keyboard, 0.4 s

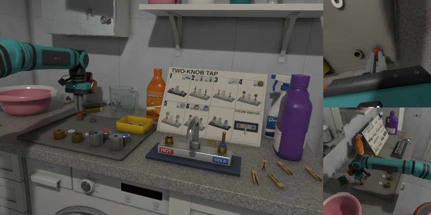R -368 319 1112, 0 100 0, -95 0 32, 9. Camera 381, 1 26 97, 100 -4 0

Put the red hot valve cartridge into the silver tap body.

> d1 r31 x9
